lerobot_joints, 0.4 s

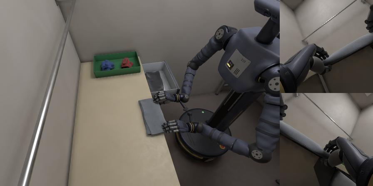R joints 15 19 -64 88 -89 -64 110, 545 -49 799, 92 -1 -39, 39 0 92, 31, tips 15 23 125, 21 69 126, 4 69 126, -12 67 122, -28 66 109. L joints 22 39 -74 95 -84 -65 126, 543 151 800, 91 -10 -40, -40 0 -92, 30, tips 15 -24 124, 21 -69 126, 4 -69 126, -12 -68 122, -28 -68 109. Torso joints 664. Base. Camera 784 537 1636, -13 -63 -76, -98 19 0
{"right_j1.pos": 15.4, "right_j2.pos": 18.9, "right_j3.pos": -64.2, "right_j4.pos": 87.8, "right_j5.pos": -89.1, "right_j6.pos": -64.2, "right_j7.pos": 109.8, "right_grip.pos": 32, "right_thumb_x.pos": 15.2, "right_thumb_y.pos": 22.9, "right_thumb_z.pos": 124.6, "right_index_x.pos": 21.0, "right_index_y.pos": 69.0, "right_index_z.pos": 125.8, "right_middle_x.pos": 3.9, "right_middle_y.pos": 69.0, "right_middle_z.pos": 126.0, "right_ring_x.pos": -12.5, "right_ring_y.pos": 67.5, "right_ring_z.pos": 121.7, "right_little_x.pos": -27.6, "right_little_y.pos": 66.1, "right_little_z.pos": 109.4, "left_j1.pos": 21.9, "left_j2.pos": 39.4, "left_j3.pos": -73.5, "left_j4.pos": 95.0, "left_j5.pos": -83.8, "left_j6.pos": -65.2, "left_j7.pos": 126.2, "left_grip.pos": 31, "left_thumb_x.pos": 14.9, "left_thumb_y.pos": -23.6, "left_thumb_z.pos": 124.3, "left_index_x.pos": 21.2, "left_index_y.pos": -68.8, "left_index_z.pos": 125.8, "left_middle_x.pos": 4.4, "left_middle_y.pos": -68.6, "left_middle_z.pos": 125.6, "left_ring_x.pos": -12.3, "left_ring_y.pos": -67.9, "left_ring_z.pos": 122.0, "left_little_x.pos": -28.0, "left_little_y.pos": -68.3, "left_little_z.pos": 109.4, "t1.pos": 664.4, "forward.pos": 0.0, "left.pos": 0.0, "turn_left.pos": 0.0}

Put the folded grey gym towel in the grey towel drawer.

{"right_j1.pos": 15.8, "right_j2.pos": 19.0, "right_j3.pos": -63.9, "right_j4.pos": 88.3, "right_j5.pos": -88.6, "right_j6.pos": -63.8, "right_j7.pos": 109.3, "right_grip.pos": 14, "right_thumb_x.pos": 15.3, "right_thumb_y.pos": 31.8, "right_thumb_z.pos": 124.7, "right_index_x.pos": 21.1, "right_index_y.pos": 58.9, "right_index_z.pos": 126.0, "right_middle_x.pos": 3.9, "right_middle_y.pos": 59.0, "right_middle_z.pos": 125.4, "right_ring_x.pos": -12.5, "right_ring_y.pos": 58.6, "right_ring_z.pos": 121.8, "right_little_x.pos": -27.7, "right_little_y.pos": 56.7, "right_little_z.pos": 109.4, "left_j1.pos": 22.2, "left_j2.pos": 39.6, "left_j3.pos": -73.1, "left_j4.pos": 95.6, "left_j5.pos": -83.1, "left_j6.pos": -64.7, "left_j7.pos": 125.6, "left_grip.pos": 15, "left_thumb_x.pos": 15.0, "left_thumb_y.pos": -30.9, "left_thumb_z.pos": 124.4, "left_index_x.pos": 21.2, "left_index_y.pos": -58.3, "left_index_z.pos": 125.0, "left_middle_x.pos": 4.4, "left_middle_y.pos": -59.3, "left_middle_z.pos": 124.9, "left_ring_x.pos": -12.3, "left_ring_y.pos": -58.4, "left_ring_z.pos": 121.1, "left_little_x.pos": -27.1, "left_little_y.pos": -58.7, "left_little_z.pos": 109.4, "t1.pos": 664.2, "forward.pos": -0.2, "left.pos": 0.0, "turn_left.pos": 0.0}
